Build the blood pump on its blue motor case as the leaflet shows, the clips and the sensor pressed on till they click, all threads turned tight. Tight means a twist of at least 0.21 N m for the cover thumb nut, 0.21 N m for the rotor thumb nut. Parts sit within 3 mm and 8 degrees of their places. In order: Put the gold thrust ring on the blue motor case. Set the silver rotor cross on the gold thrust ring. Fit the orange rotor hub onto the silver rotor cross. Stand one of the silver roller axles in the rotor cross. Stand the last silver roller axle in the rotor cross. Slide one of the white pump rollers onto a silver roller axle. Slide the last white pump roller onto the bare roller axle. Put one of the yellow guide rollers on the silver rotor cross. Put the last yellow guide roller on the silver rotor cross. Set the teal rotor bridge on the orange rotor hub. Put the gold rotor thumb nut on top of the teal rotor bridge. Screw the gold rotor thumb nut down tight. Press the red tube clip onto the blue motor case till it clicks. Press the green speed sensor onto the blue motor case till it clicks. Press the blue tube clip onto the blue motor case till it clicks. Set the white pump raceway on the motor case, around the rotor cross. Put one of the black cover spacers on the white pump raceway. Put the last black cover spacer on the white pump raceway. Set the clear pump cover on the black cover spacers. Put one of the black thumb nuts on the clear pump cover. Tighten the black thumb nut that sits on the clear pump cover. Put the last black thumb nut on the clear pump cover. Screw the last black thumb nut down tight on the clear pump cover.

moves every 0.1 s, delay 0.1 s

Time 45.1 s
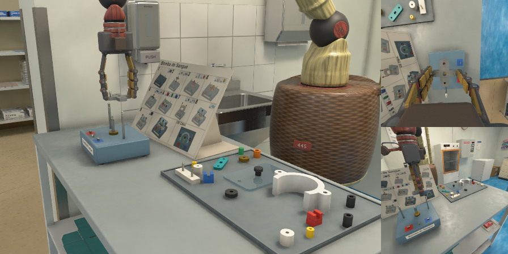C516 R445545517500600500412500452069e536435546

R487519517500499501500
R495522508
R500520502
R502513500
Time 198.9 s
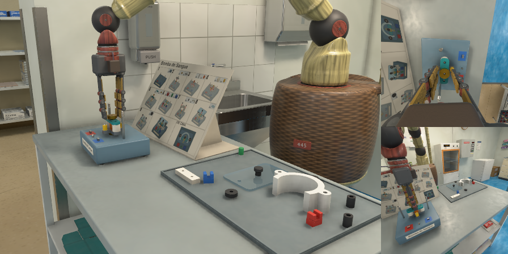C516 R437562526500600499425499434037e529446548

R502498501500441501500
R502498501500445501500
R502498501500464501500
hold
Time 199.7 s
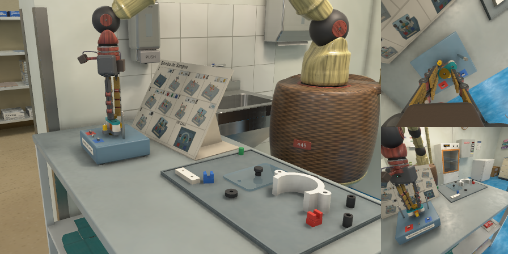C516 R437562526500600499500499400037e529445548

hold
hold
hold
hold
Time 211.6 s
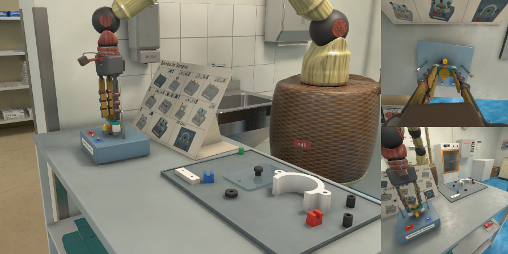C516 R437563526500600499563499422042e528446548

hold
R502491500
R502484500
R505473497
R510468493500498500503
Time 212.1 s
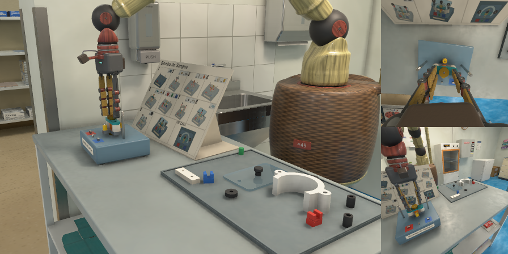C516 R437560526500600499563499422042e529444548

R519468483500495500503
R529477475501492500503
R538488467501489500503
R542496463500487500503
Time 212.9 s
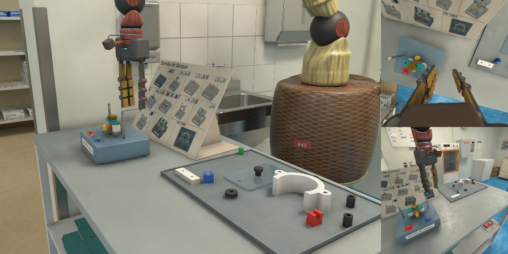C516 R460550505500600500581500441045e545429539

R543506462499486500500
R544506462500486500500
R544507462500486499500
R543507462500486499500
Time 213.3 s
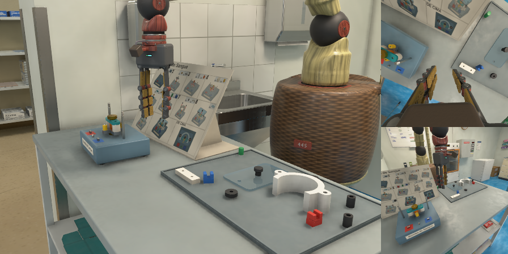C516 R477553489500600500591500458045e554425532

R543507462500486499500
R543507462499486500500
R543506462499486500500
R543506463500486500500
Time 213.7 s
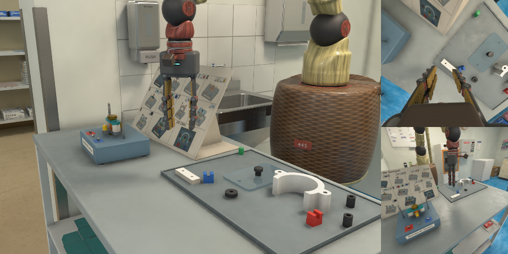C516 R494557473500600500597500477045e561424524

R542506463500486500500
R542507462499486499500
R543507463499486499500
R543507463499486499500
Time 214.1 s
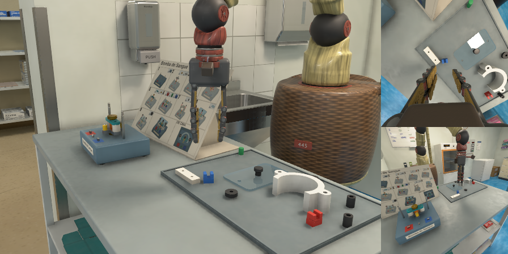C516 R512560457500600500600501497045e569425516

R542507463500486500500
R542507463500486500500
R542507462499486500500
R541506463499486499500
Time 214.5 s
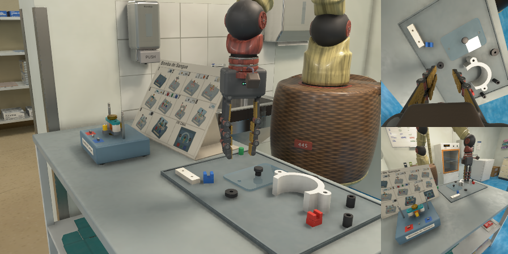C516 R529564442499600501599501517045e576427507

R541507464499486499500
R540507464499487499500
R540508464499487500500
R537508467499489500500
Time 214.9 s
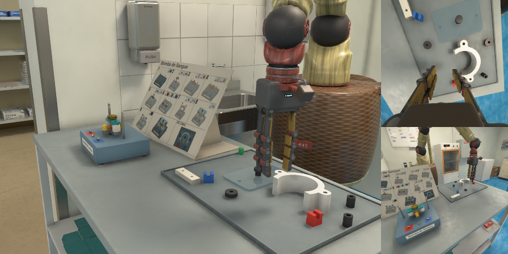C516 R546567426499600501593500536045e584431498

R531508473499492499500
R524507479499495499500
R515506488
R509505493
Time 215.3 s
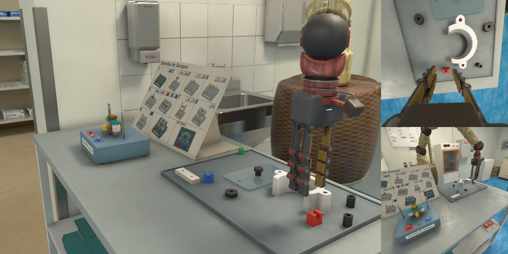C516 R559571414500600501588500547045e590436491

R503504498
R501503500
hold
R500499502500500500500
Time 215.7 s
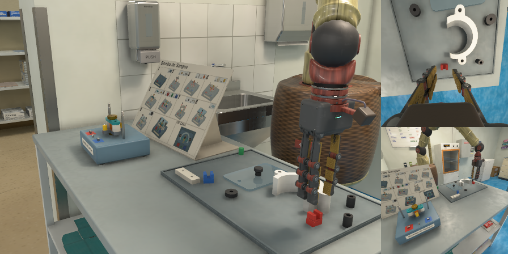C516 R562574411500600500588500548045e591438489

hold
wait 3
R499498502
R498498503
hold
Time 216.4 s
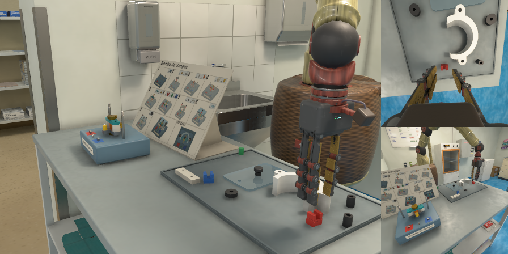C516 R562574412500600500588500548045e591438489

hold
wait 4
R500505502
R500512501
R500521502
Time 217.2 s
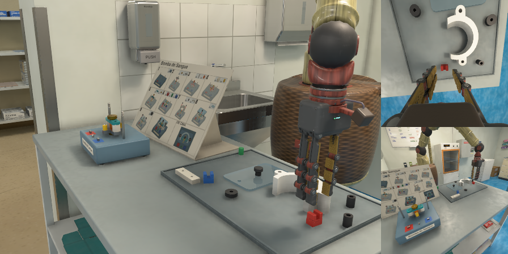C516 R561575412500600500588500548045e590439489

R500524501
R500522502
R500515502
R500508502
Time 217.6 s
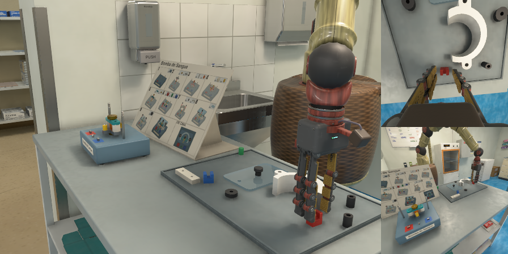C516 R561584412500600501588500548045e589445485

R500504502
hold
hold
R500498501500500500468
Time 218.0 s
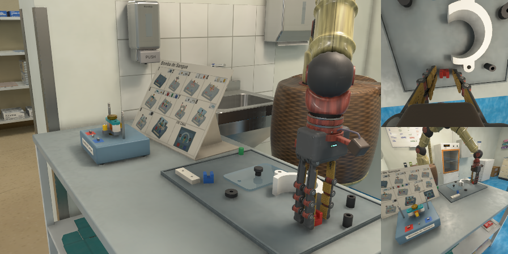C516 R561587412500600500588500548045e589446484

hold
hold
Re497501495
hold
hold
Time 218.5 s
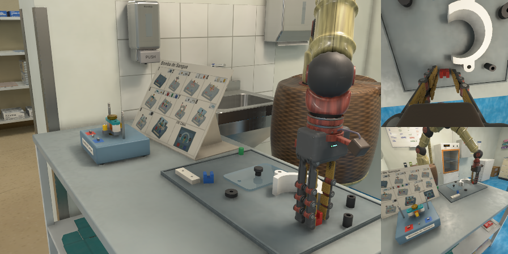C516 R562587412500600500588500548035e589446484

hold
hold
hold
hold
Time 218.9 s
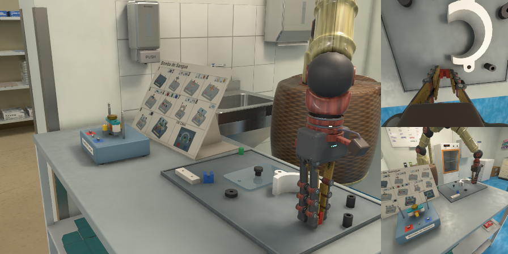C516 R561587412500600501588500548025e589446484

hold
hold
R499492501
R499484502
R496472504499499500500
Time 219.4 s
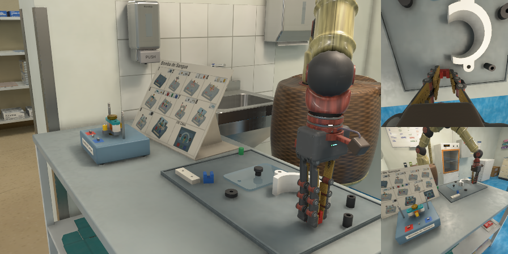C516 R561586412500600500588500548025e589446484

R492464509500498500500
R481462517500495500500
R470466525501491500500
R462475533501488499500
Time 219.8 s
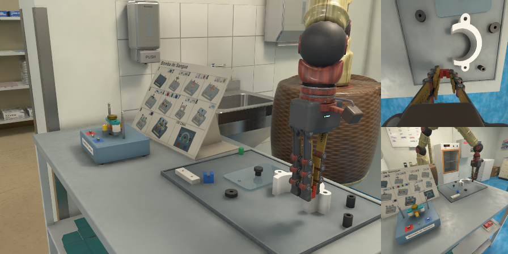C516 R556573416499600500585501552025e588437490

R458481535501486500500
R457487537501486500500
R456488536500486500500
R456490537500486500500
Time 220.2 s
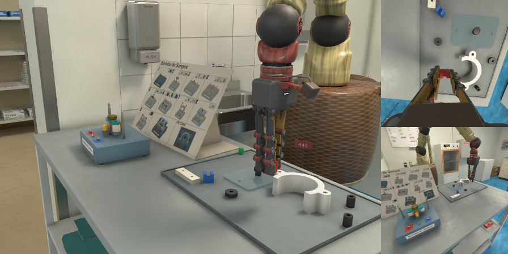C516 R539566430500600500574500567025e581430500

R456490537500485501500
R456491538501485501500
R456490537501485501500
R456490537501486501500
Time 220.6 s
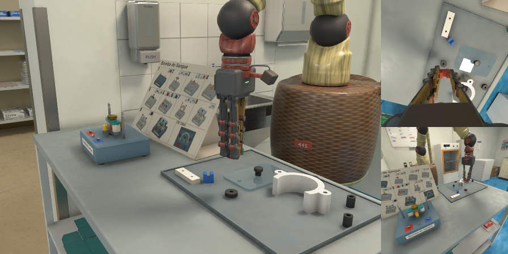C516 R521563445500600500558500581025e573427508

R456490537500486501500
R456491537500486500500
R456490537500486500500
R457491537501486501500
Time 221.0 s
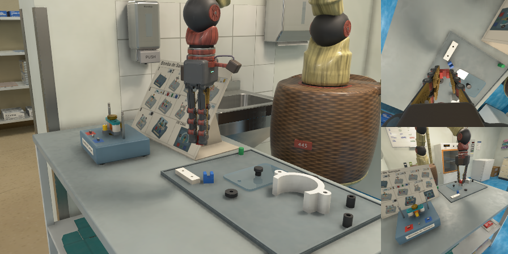C516 R503559459500600499541500591025e565426516

R457490537501485501500
R457490536501485501500
R457490536500486501500
R457491536500486501500
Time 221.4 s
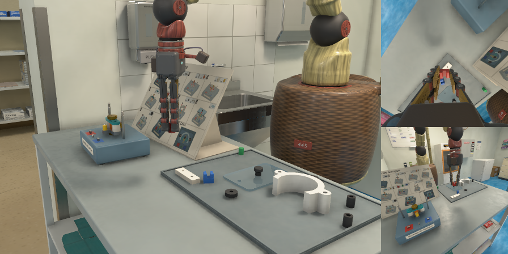C516 R485556474500600500521500598025e557427523

R457491536500486501500
R457491536501485501500
R457491536501485501500
R458490536501486501500
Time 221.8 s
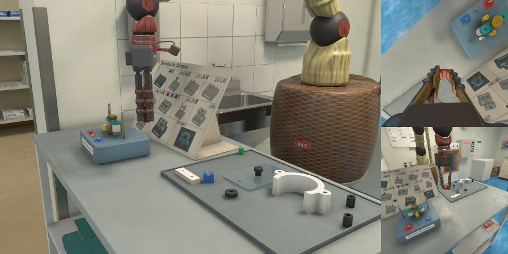C516 R467553489500600500500500600025e549430530

R458490536500486501500
R458490536500486501500
R458490536500486501500
R458490536501486501500
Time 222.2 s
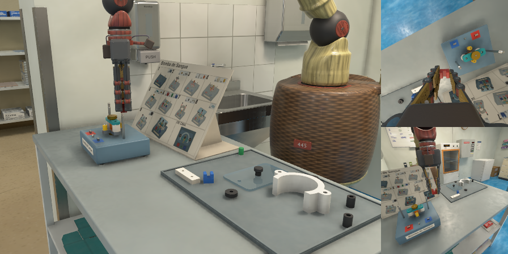C516 R448549503500600500480500598025e539435537

R458491536501485501500
R458494536500485501500
R459498535500486501500
R462505533500489501500
